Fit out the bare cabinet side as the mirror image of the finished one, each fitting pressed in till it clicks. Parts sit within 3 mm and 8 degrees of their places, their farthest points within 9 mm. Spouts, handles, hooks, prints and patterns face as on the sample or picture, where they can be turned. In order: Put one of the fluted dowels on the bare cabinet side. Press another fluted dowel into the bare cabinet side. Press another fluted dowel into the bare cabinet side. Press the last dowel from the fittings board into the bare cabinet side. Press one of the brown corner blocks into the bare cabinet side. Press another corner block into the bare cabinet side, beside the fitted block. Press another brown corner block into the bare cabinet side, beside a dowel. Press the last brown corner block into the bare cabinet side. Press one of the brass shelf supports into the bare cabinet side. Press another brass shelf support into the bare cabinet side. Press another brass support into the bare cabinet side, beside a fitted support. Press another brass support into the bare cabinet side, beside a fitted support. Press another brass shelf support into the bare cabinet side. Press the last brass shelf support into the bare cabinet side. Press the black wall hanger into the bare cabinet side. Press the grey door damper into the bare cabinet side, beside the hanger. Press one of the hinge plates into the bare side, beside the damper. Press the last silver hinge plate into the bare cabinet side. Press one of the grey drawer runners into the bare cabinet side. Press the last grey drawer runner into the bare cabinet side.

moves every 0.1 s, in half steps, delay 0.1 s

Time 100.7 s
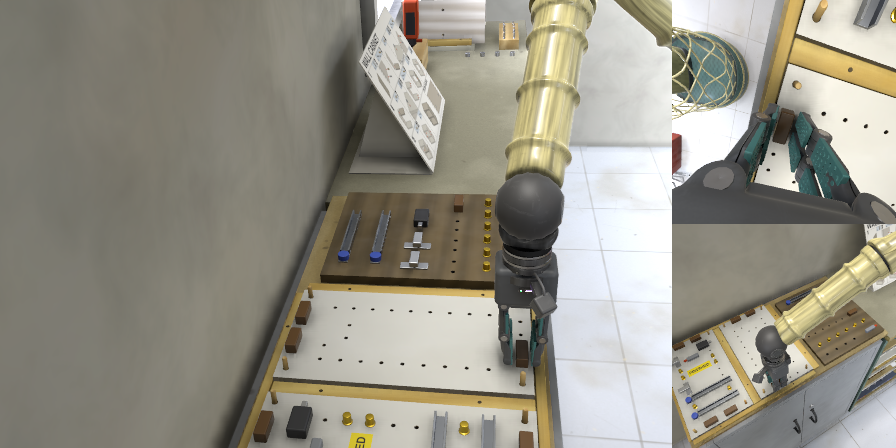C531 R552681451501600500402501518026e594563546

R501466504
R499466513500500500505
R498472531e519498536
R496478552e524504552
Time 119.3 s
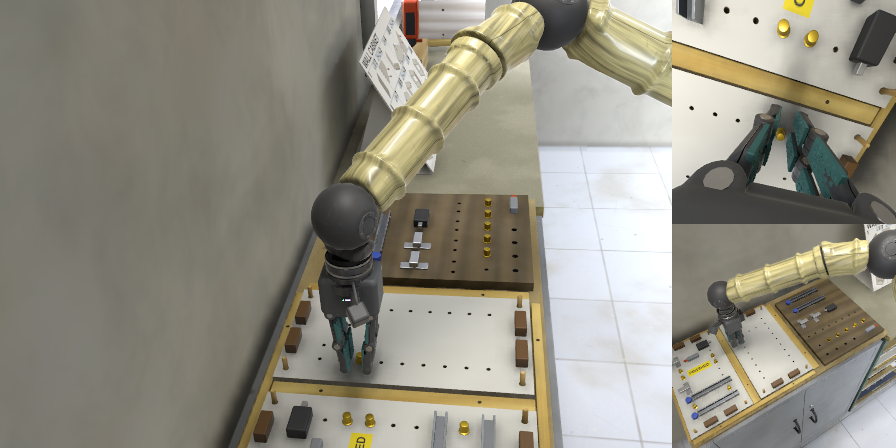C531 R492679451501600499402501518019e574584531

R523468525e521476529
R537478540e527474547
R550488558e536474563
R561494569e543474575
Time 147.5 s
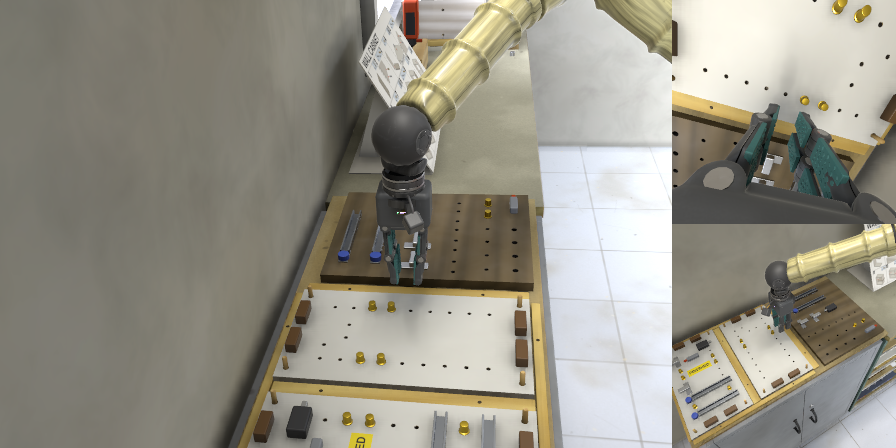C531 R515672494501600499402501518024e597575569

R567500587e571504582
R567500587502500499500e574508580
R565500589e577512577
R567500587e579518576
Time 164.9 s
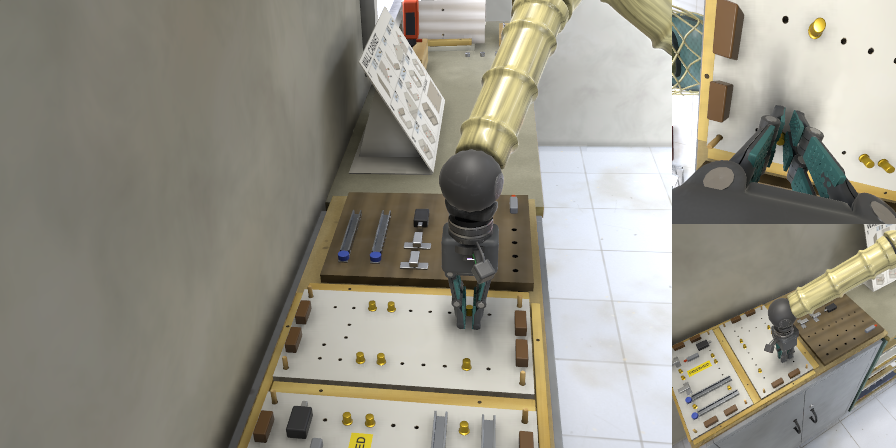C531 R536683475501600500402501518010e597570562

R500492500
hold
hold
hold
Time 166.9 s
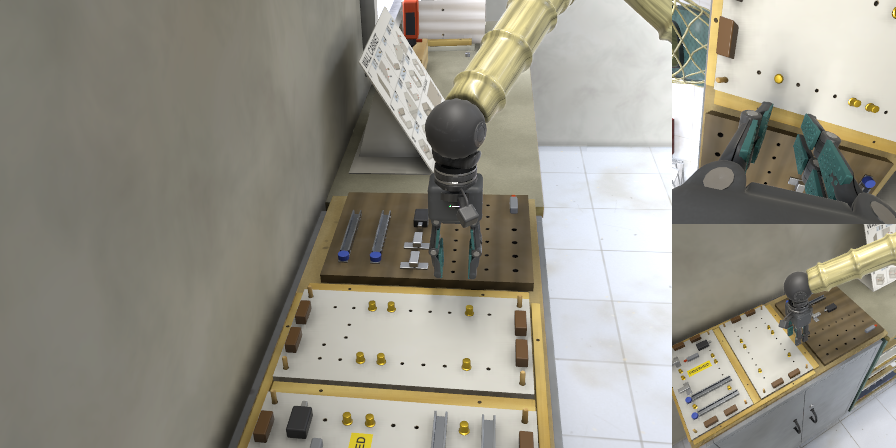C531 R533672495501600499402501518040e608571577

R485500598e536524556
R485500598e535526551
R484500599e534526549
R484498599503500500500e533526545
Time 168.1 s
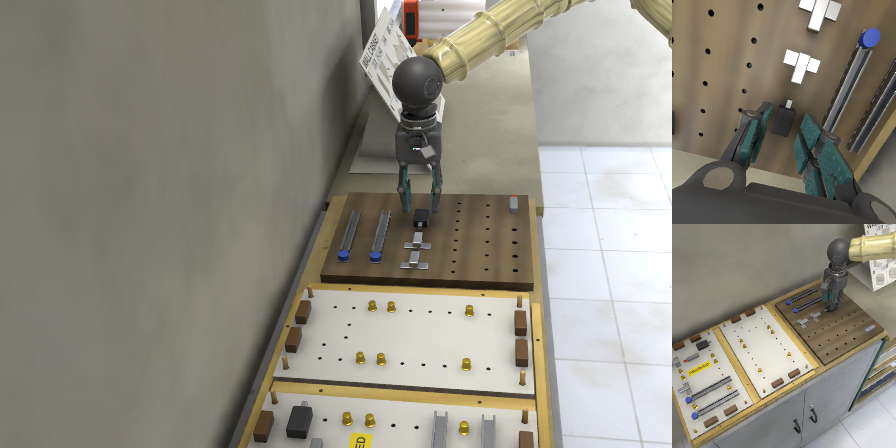C531 R525675550501600499402501518040e627587605

R500506500
hold
hold
hold
R502510499
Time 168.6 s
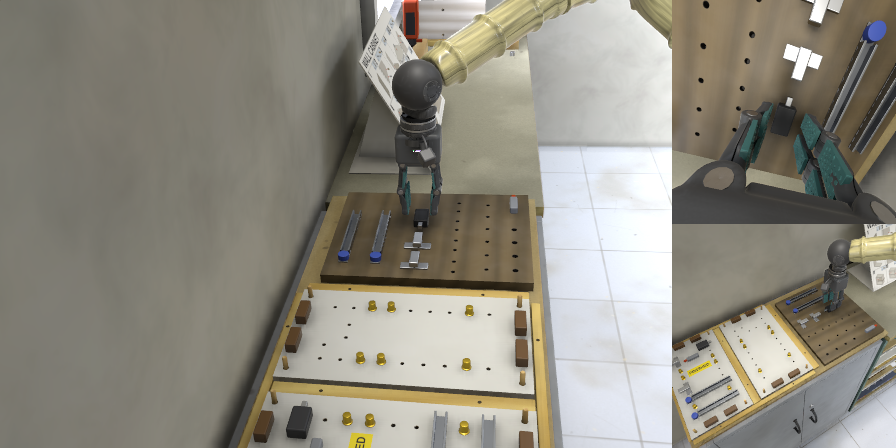C531 R525676550501600500402501518040e627587606

R502520499
R502522499500498500500
R502520499
R502516499
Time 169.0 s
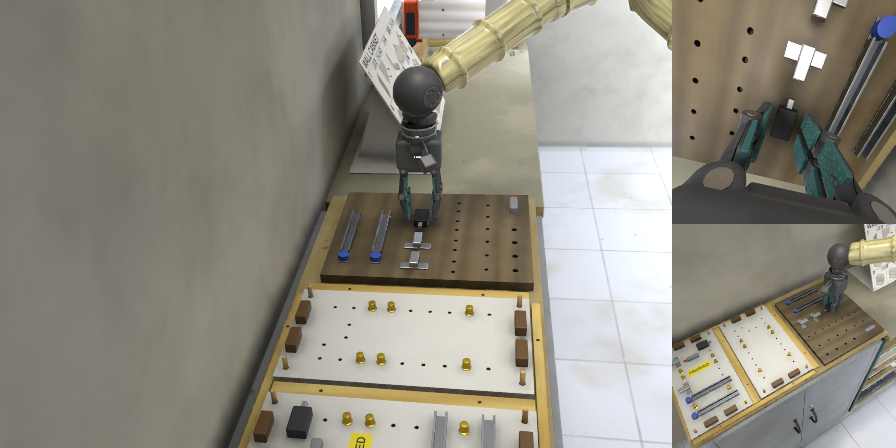C531 R525679550501600500401501517040e626588606

R500510500
hold
hold
R500500497500500500460
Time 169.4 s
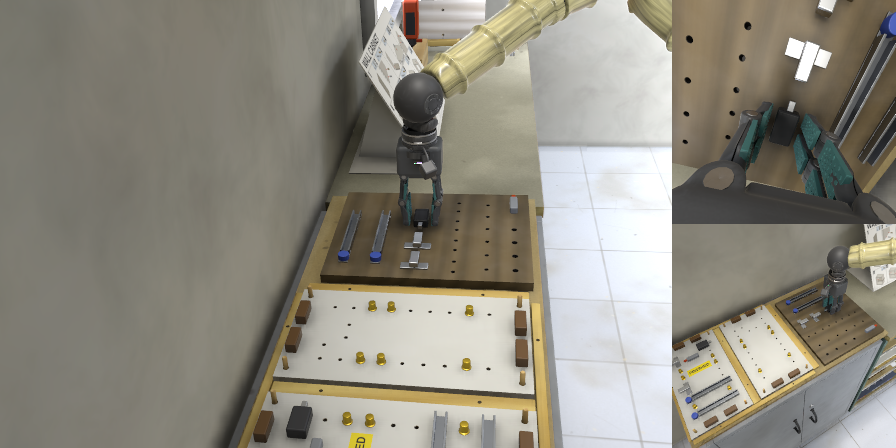C531 R525682550501600500401501517040e626589606

hold
hold
hold
R500496500
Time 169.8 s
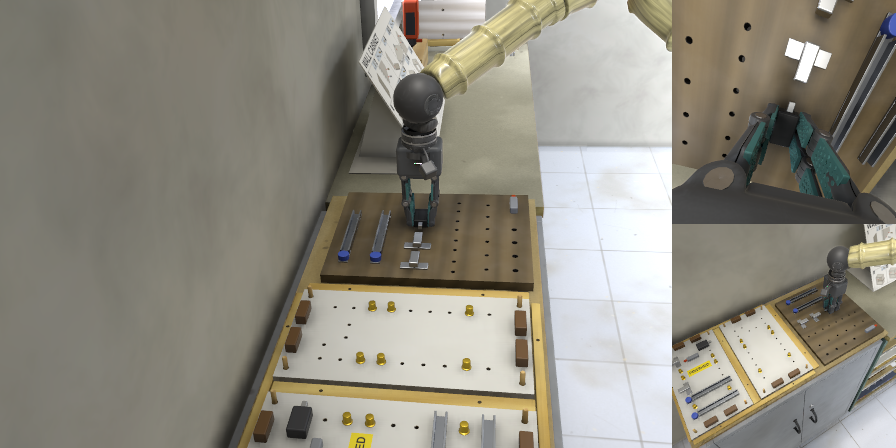C531 R525682550501600499401501517026e625589606

R500484500
R500468497e507494500
R500458493e505490496
R494456485e497486490
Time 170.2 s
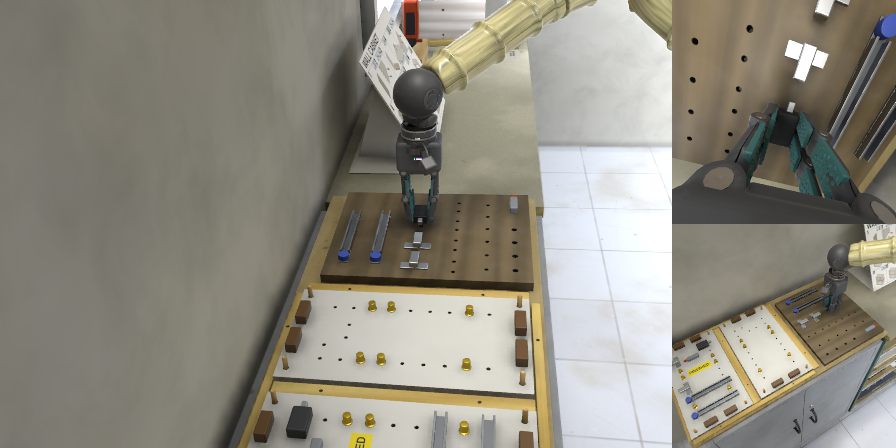C531 R525679550501600499401501517026e626588606

R483464467e483480477
R474476447e463480463
R463488426e448478449
R456494413500500500500e437478437
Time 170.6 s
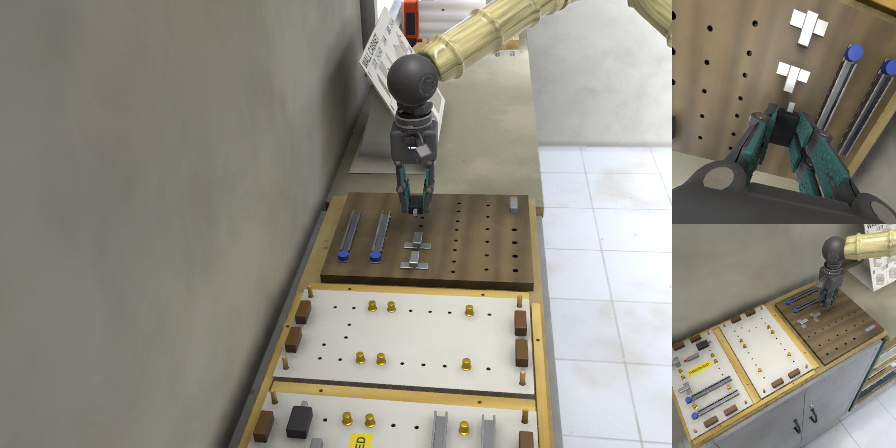C531 R522671544501600500401501517026e623584601

R454498407e434484434
R452498408e437488435
R454500410e439492433
R452498408e440494432
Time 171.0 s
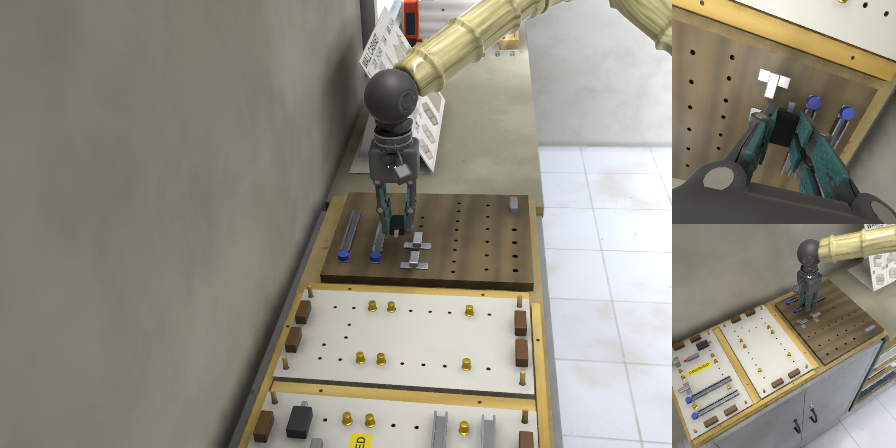C531 R511671524502600500401502517026e608580586

R454498407e441496430
R454500407e444500427
R454500410e447504428
R454500410e447506425
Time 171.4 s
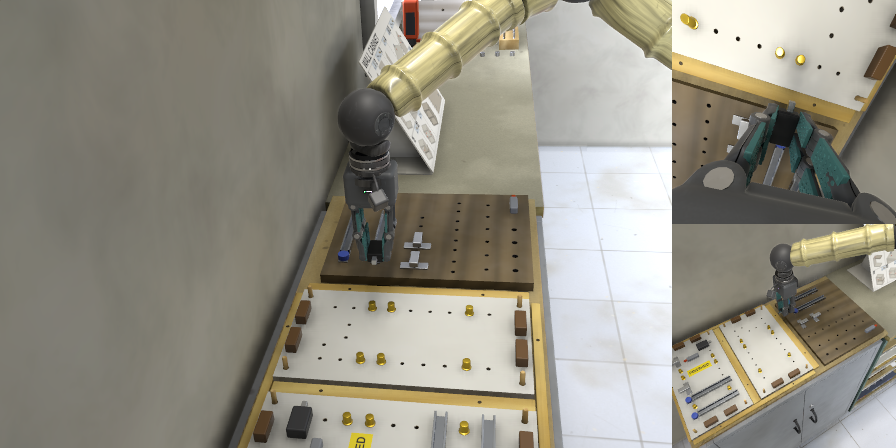C531 R501671504502600500401502517026e595579570

R454498410e450508422
R454500407498502501500e452512421
R452502408e453516420
R455504412e456518420
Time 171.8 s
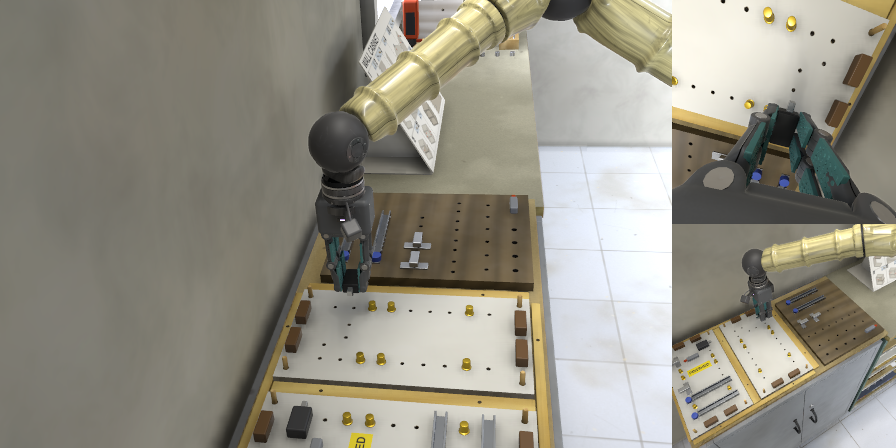C531 R490671484502600500402502518026e583581553

R461510420e464522427
R466514433e468522437
R474520452e477522455
R482524469
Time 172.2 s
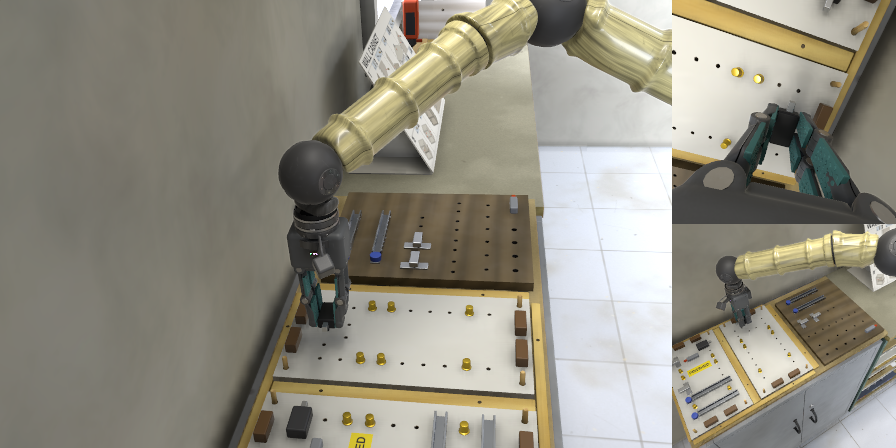C531 R481673467502600500402502518026e574586536

R491526482
R497518492
R500510497
hold
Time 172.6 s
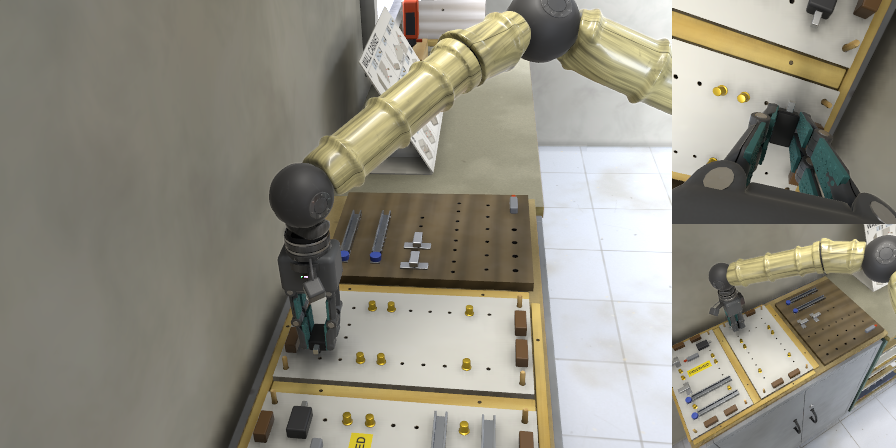C531 R478678462501600499402501518026e571590532

hold
R500500500
hold
R500504500
R500508500
R500508500
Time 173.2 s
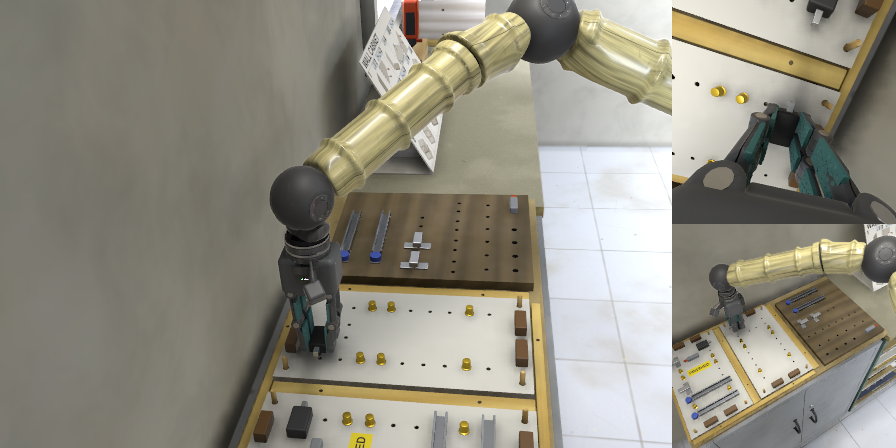C531 R478679462501600499402501518026e571590532

R500508500
R500508500
R500510500
R500516500
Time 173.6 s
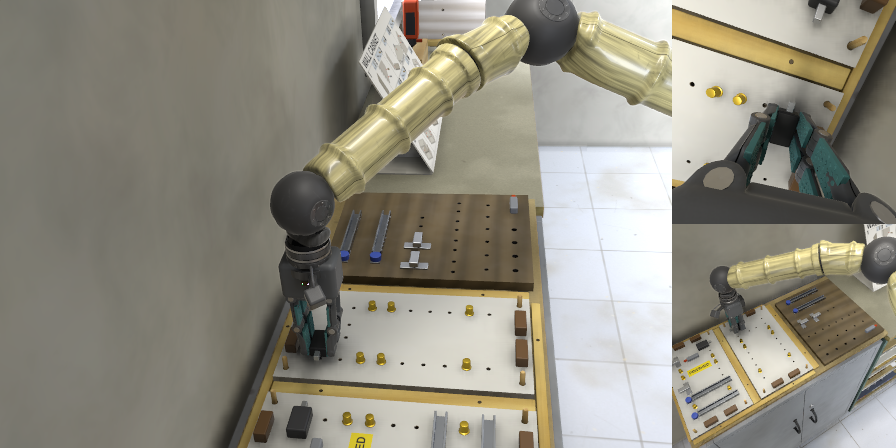C531 R478681462501600499402501518026e571591531

R500524500
R500534500
R500544500
R500550500
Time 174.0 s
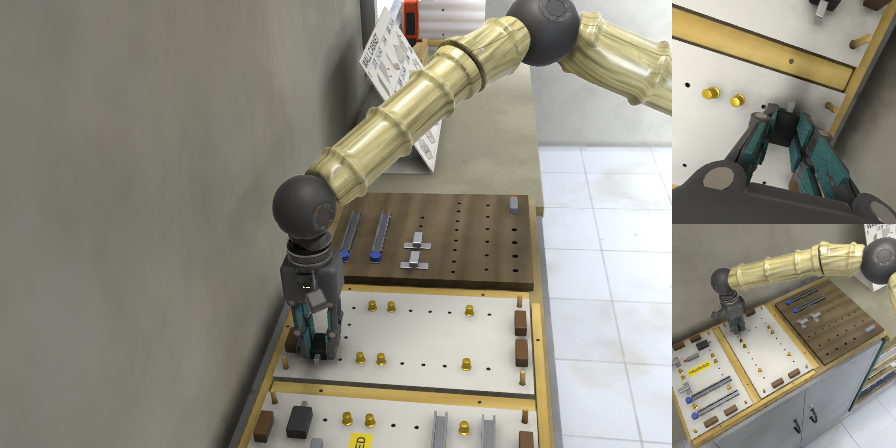C531 R478682462500600499402500518026e570591531

hold
R500532503e494516509
R500514503e499506508
R500504503e501500504
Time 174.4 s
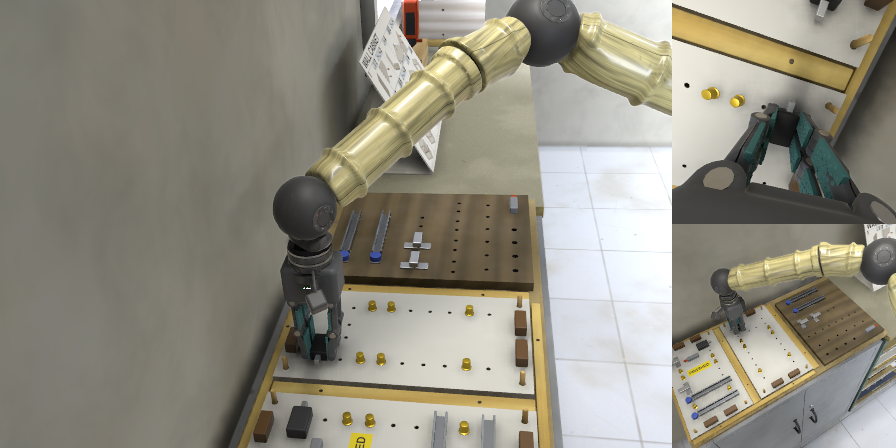C531 R478682462500600499402501518026e570592531

R500494500e501500502
hold
hold
hold
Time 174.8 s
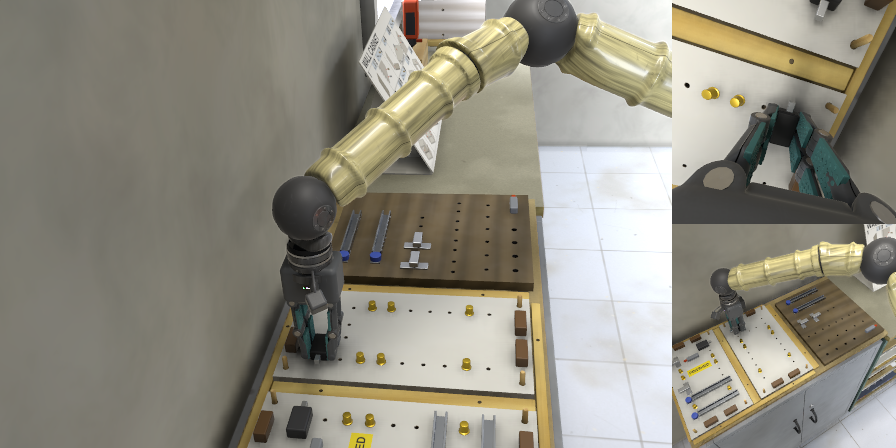C531 R478682462501600499402501518026e571591532

R500492500500500500510
R500492500500500500508
R501496502
hold
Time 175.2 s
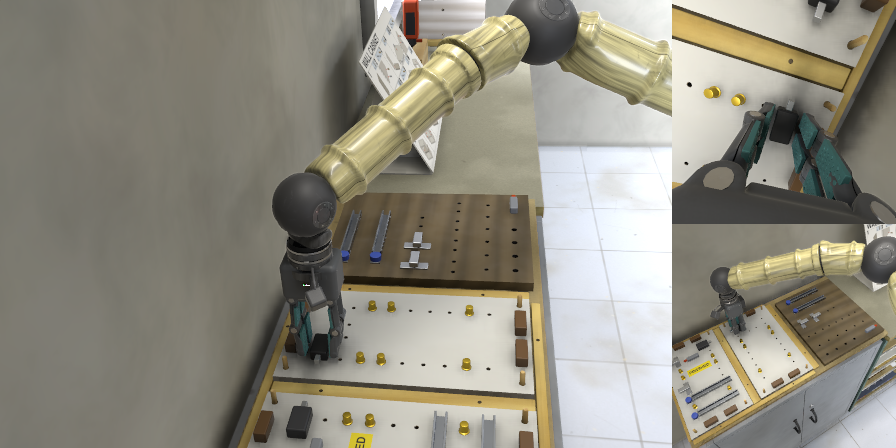C531 R478681462500600499402500518034e571591532

R500494500
R502480499
R503468500
R506464505
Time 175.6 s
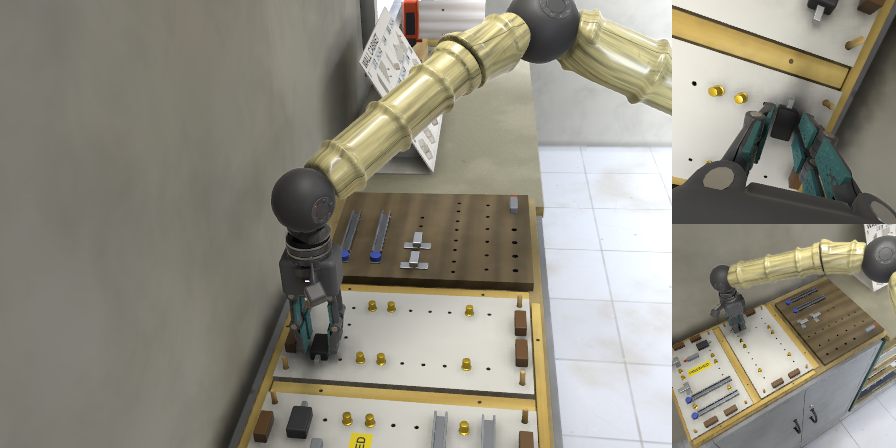C531 R478679462501600499402501518034e571590532

R519468519500500500493
R534476537
R553484555e534474569
R567490570
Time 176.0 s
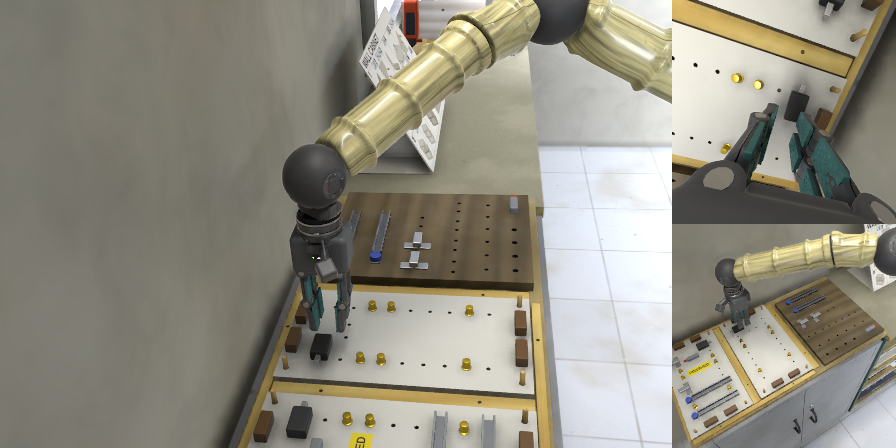C531 R484672468500600500402500518027e575584537

R574498580
R577498580500498497500
R578498579e558482589
R577500580e561488589
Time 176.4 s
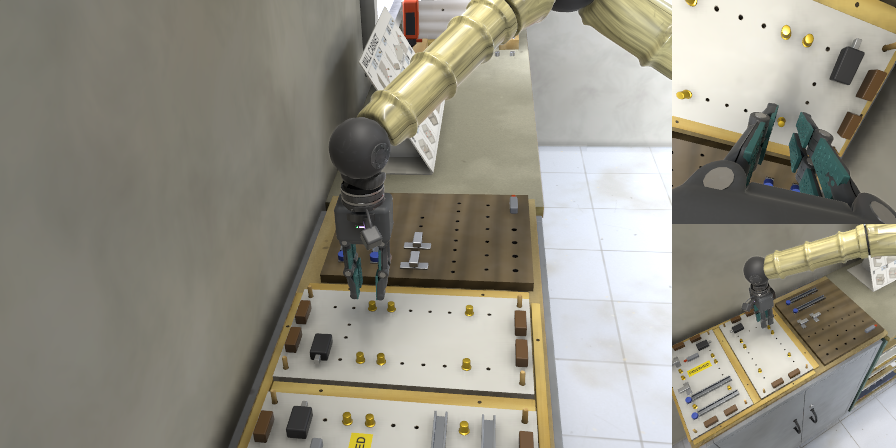C531 R500672485500600499401500517027e587578556

R578502582e565488584
R578500582e568490582
R578498579e571496579
R577500580e574500580
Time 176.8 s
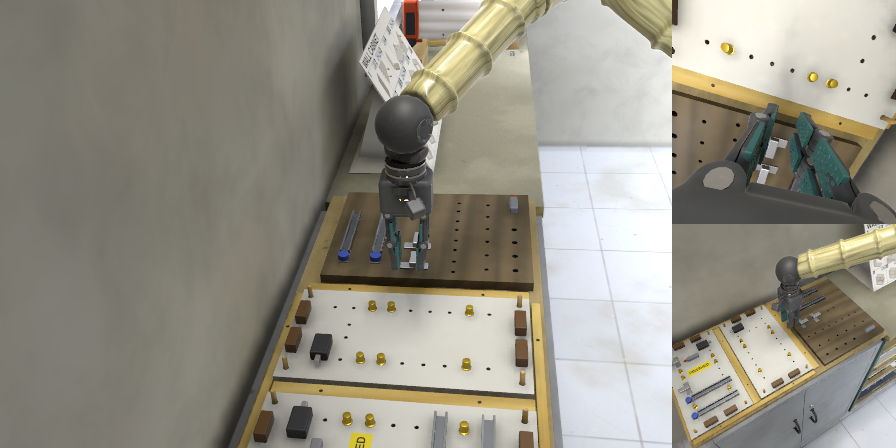C531 R517672502500600499401501517027e601575575

R577500580e575506579
R577500580e580510578
R577500580e583516575
R578500582502498499500e589522576
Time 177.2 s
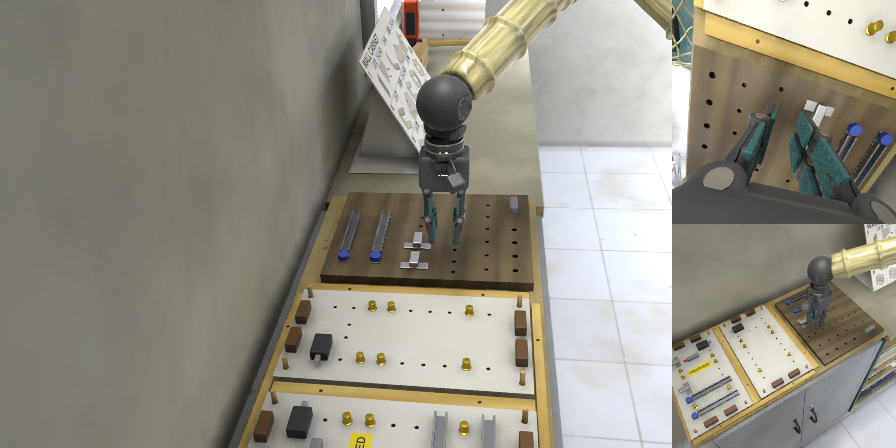C531 R534672520500600499401501517027e619576593

R577500580e589530574
R577500580e591538572
R578500582e594548570
R578502582e597558568
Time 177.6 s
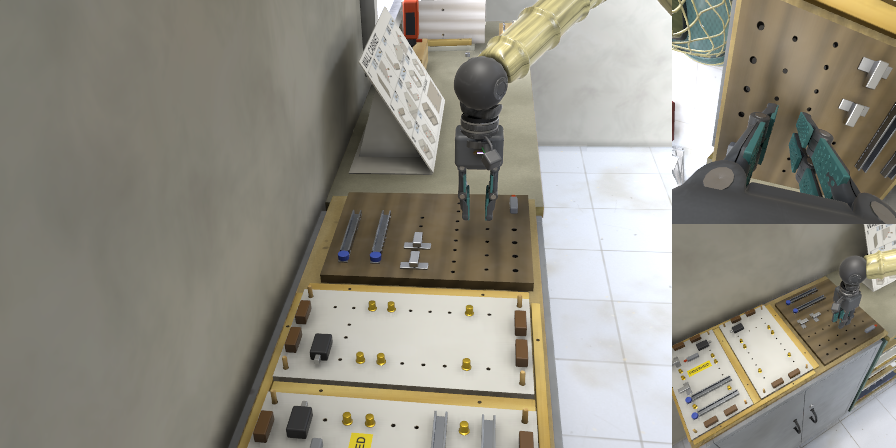C531 R551672537500600499401500516027e639583609

R571504577e591568562
R561506567e577590560
R550510550e556604553
R536514538e536594538
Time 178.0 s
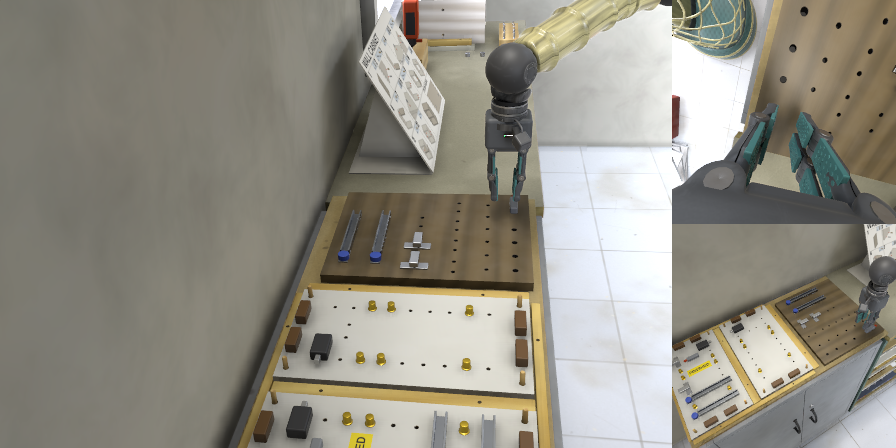C531 R566673553500600499401500516027e660600624

R521516525e519564523
R511512512
R505508504
R501504502502500499500
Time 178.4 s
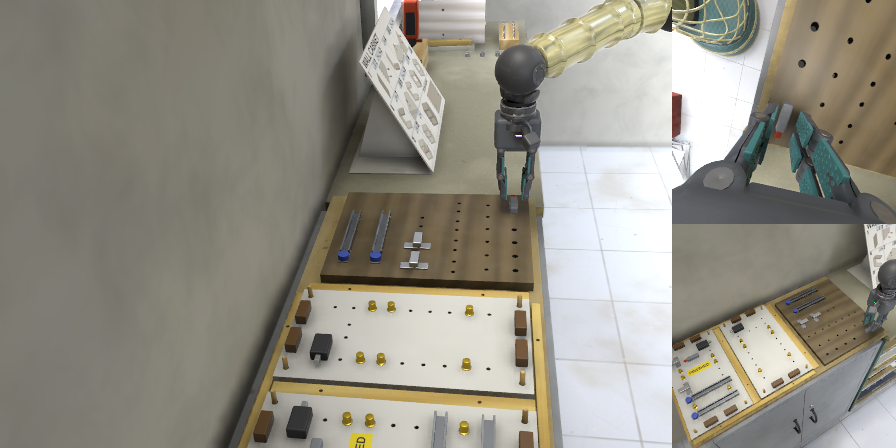C531 R570676557500600499401501516027e666615630

hold
hold
R500498497
hold
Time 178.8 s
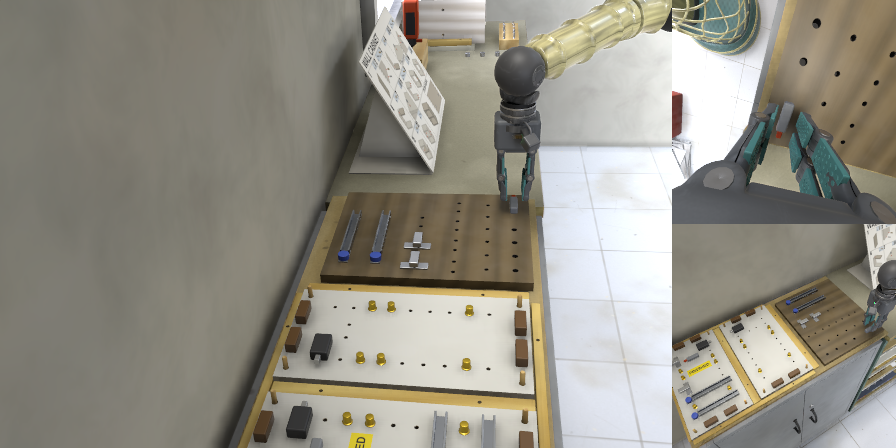C531 R570676558501600500401501516027e666615630

hold
hold
R500498497
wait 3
R500510500500502500500
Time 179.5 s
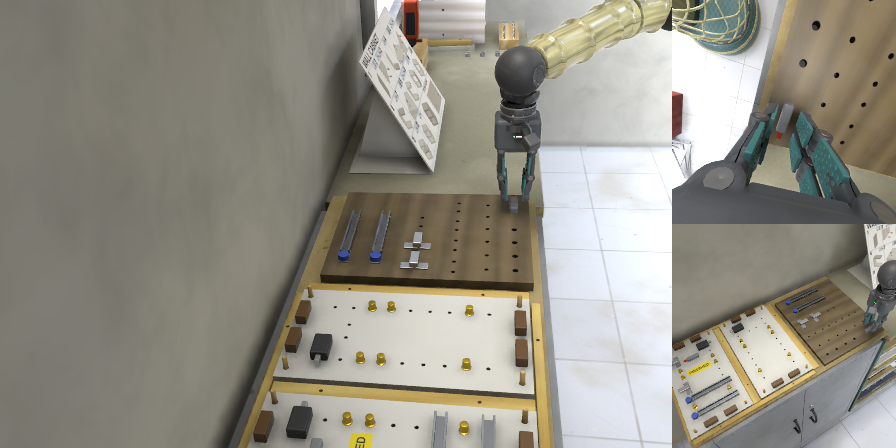C531 R570676557501600500401501516027e666615630

R500520500500504500500
R500522500
R500520497
R500516497
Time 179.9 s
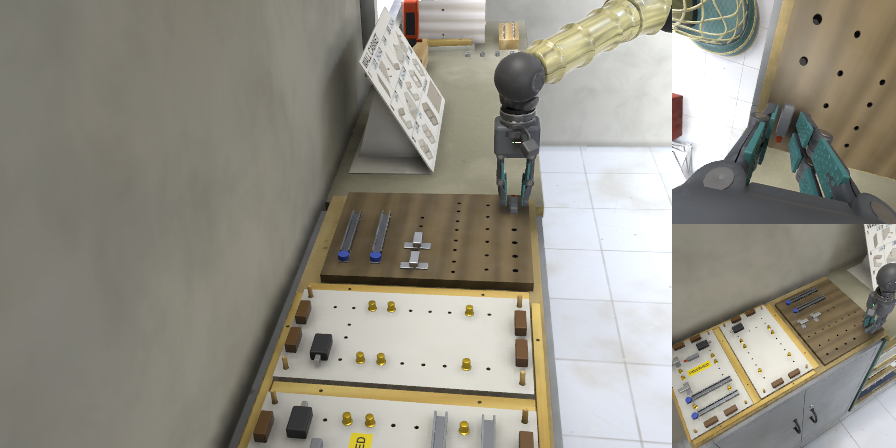C531 R570679558501600500402501518027e665616630

R499510498
R500506500
hold
hold
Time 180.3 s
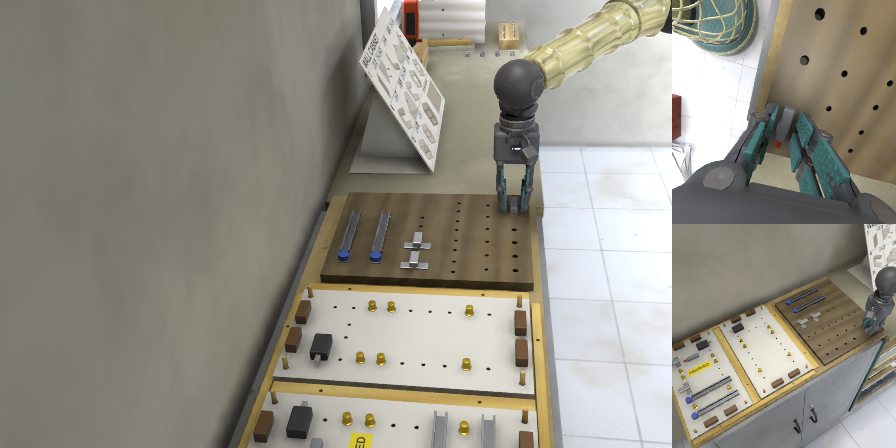C531 R570682557501600500402501518027e665616630

R500498497500500500473
hold
hold
R500500500
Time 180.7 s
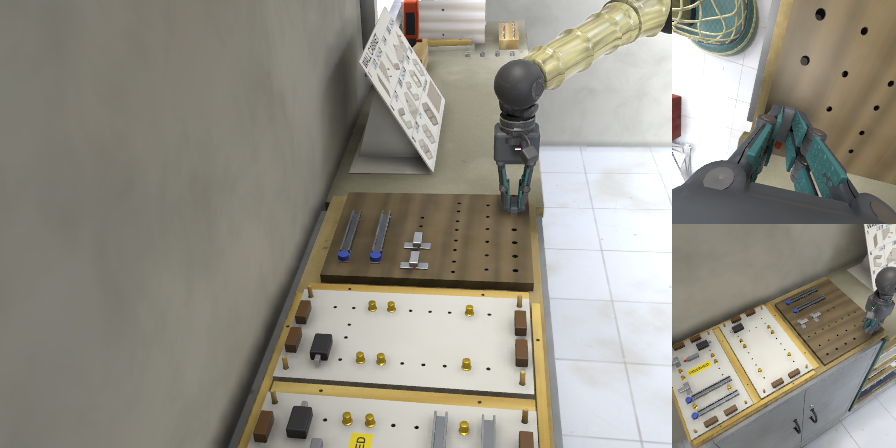C531 R570682557501600500402501518014e665616630

R500498500
R502484499
R500468497
R495458494
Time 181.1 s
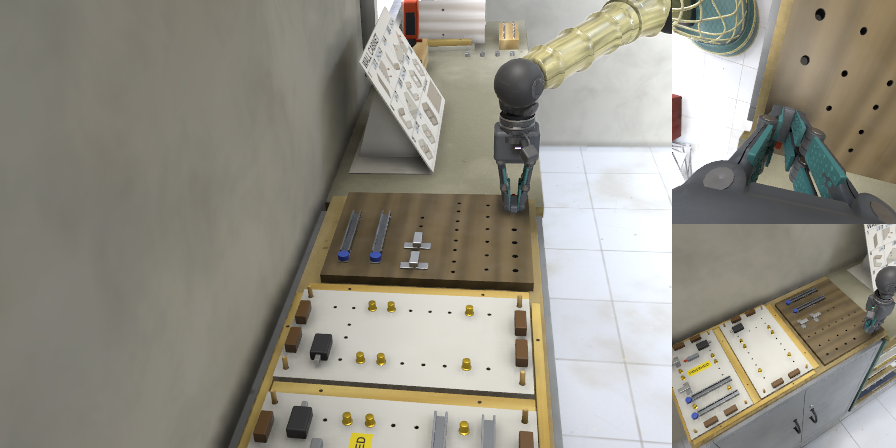C531 R570681557501600499402501518013e665616630

R488456487
R474466472
R458476454e445438469
R441486437
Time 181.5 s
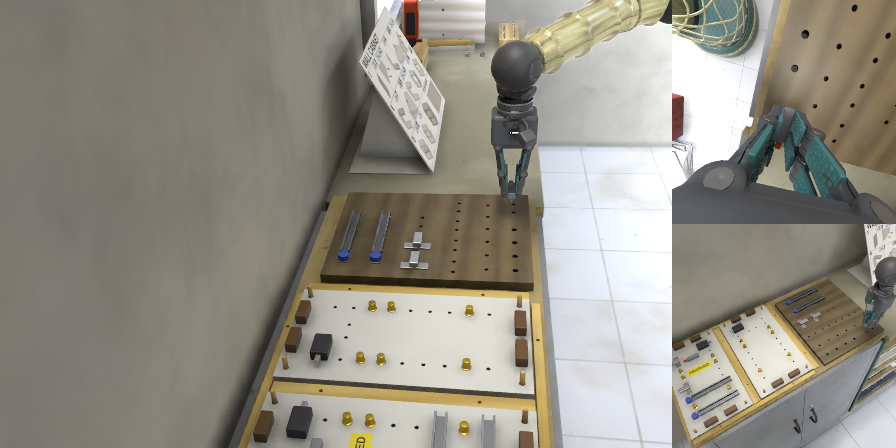C531 R568672554501600500402501518013e662608628

R428494426
R425498421
R425498421e408446436
R425498421e410460435
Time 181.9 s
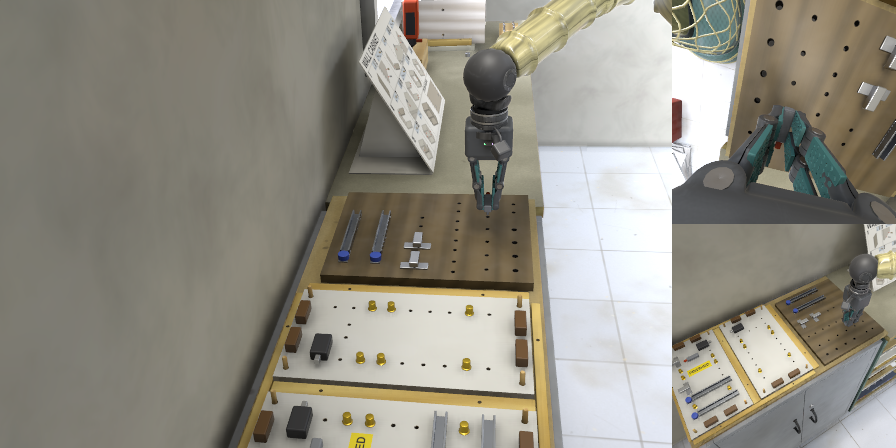C531 R553671540502600500402502518013e643591615

R425500421e413466432
R425500421e416470430
R426498420e418476429
R425498421e421482427
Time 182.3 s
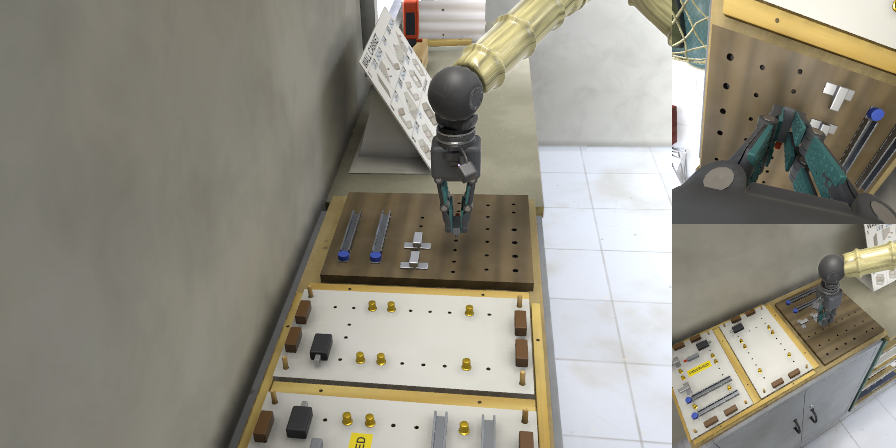C531 R536671523502600500402502518013e622583600

R425500421e424488427
R425500421e427492425
R425498421e430498425
R424498424
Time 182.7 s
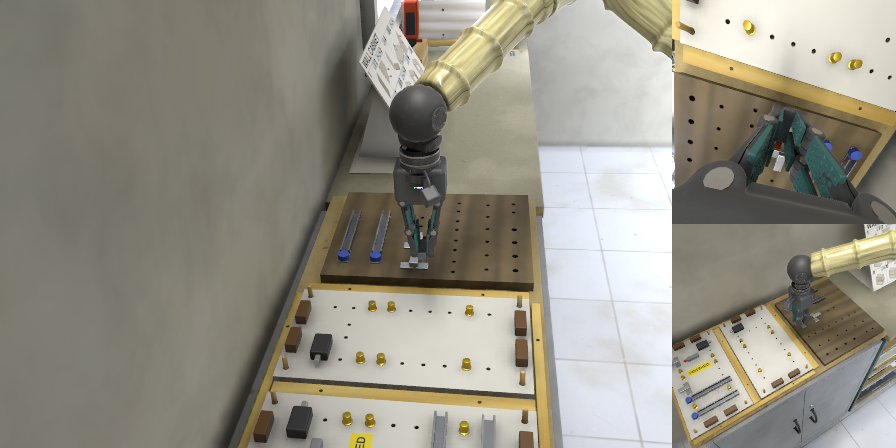C531 R520671505502600500402502518013e605580583

R424500424
R424502424
R427504425e440518422
R435508431e446524430
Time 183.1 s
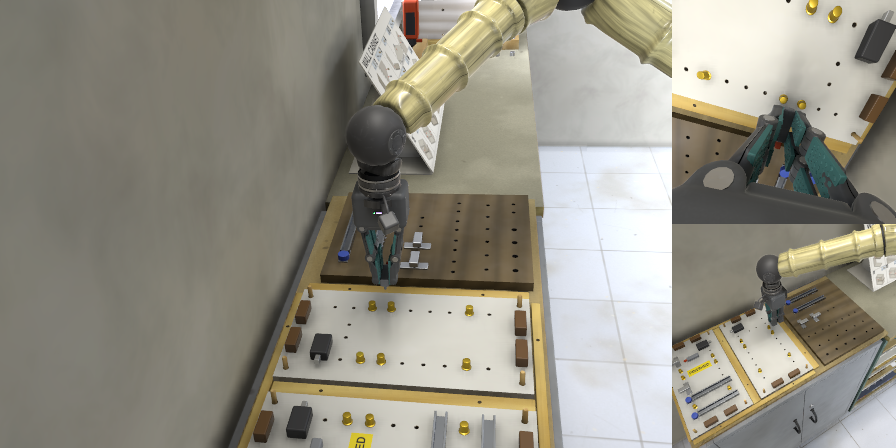C531 R503671489502600500402502518013e590581564

R443516443
R458522459
R471524471
R485522486
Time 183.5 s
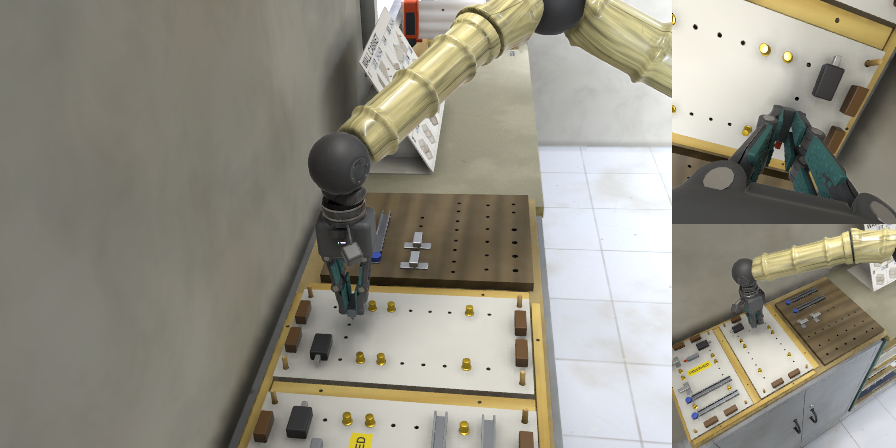C531 R491674476502600500402502518013e579586550

R492518496
R499512498
hold
R500500500
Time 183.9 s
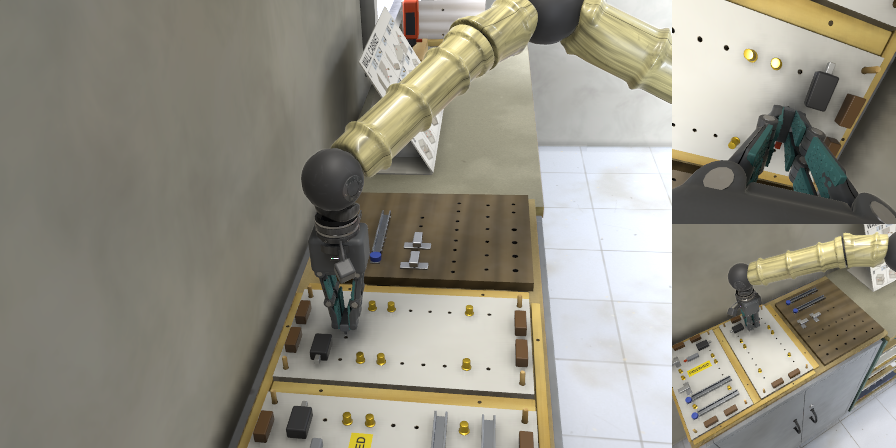C531 R488679474501600500402501518013e577588548

hold
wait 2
R501500502
hold
hold
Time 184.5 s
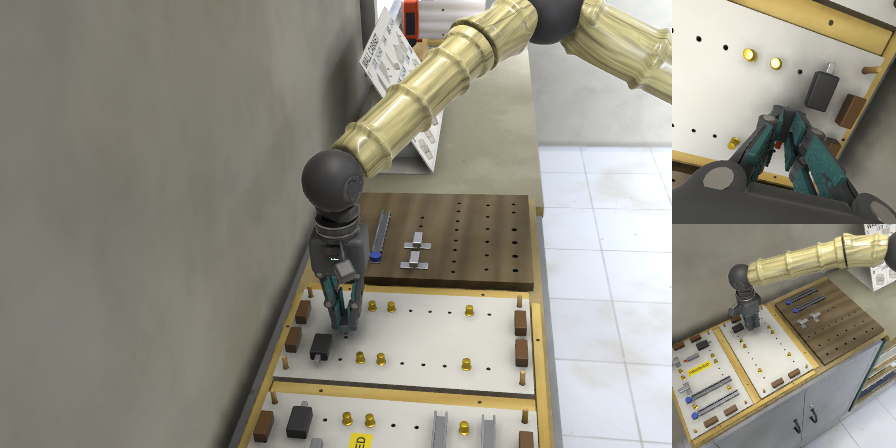C531 R488679474501600500402501518013e577588548

hold
R500502500
R500506500
R500508500
R500508497
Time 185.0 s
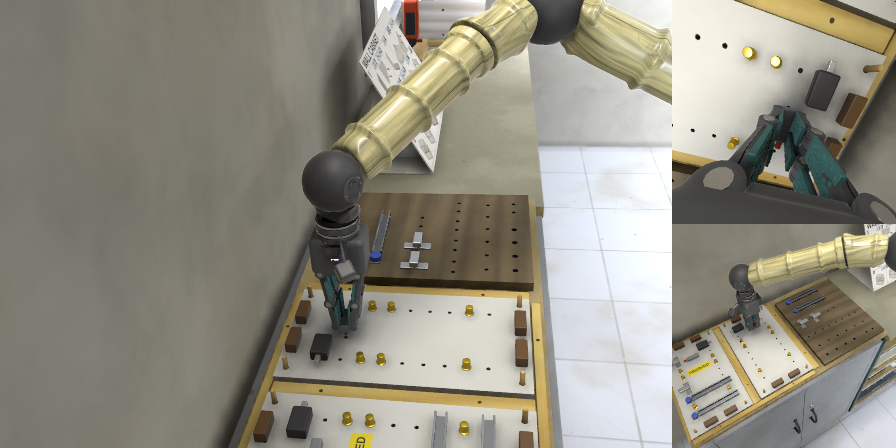C531 R488679474501600500402501518013e577588548

R502508499
R500510500
R500516500
R500524500e494516505
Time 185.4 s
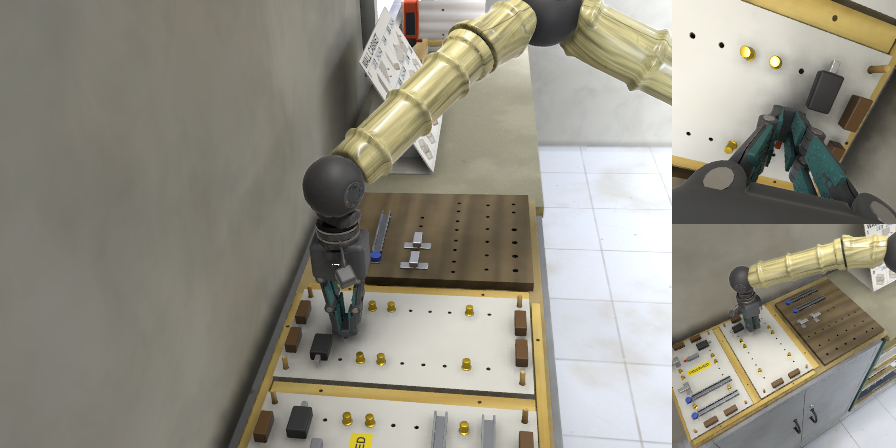C531 R488682474501600500402501518013e576589548

R500530500
R500542500
R500546500
hold
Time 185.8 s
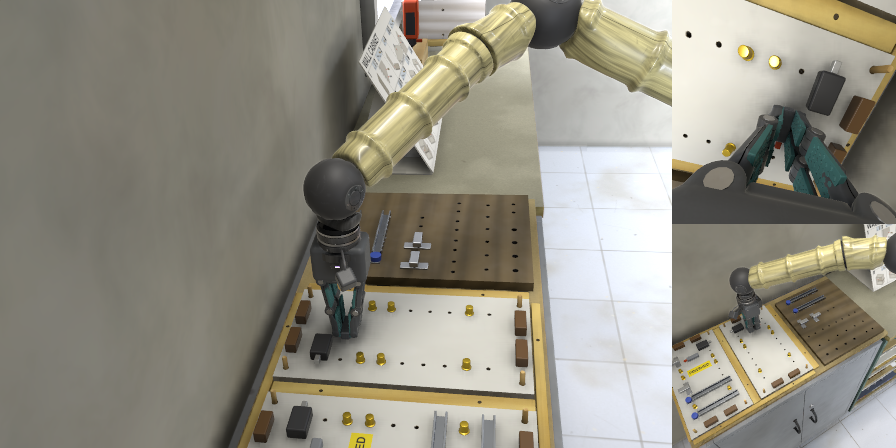C531 R488682474501600500402501518013e576590548

R500530503
R500514503
R501504502
R501496502
